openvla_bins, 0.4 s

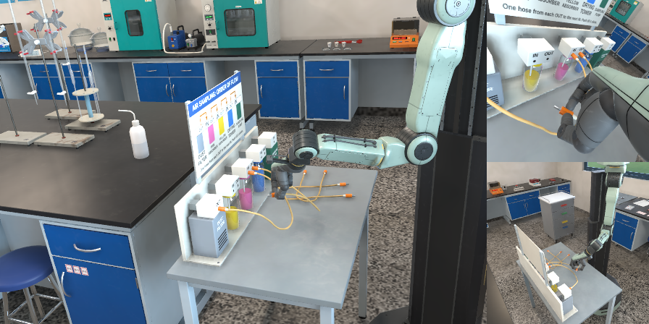R 110 114 1545, -13 93 36, -17 -38 91, 0, tips 23 42 128, 24 68 131, 8 54 75, -13 52 67. Base. Camera 895, -9 -92 -39

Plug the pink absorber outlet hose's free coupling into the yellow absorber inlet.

102 115 143 129 182 150 1 128 128 128 128 128 128 128 128 128 128 128 128 128 128 128
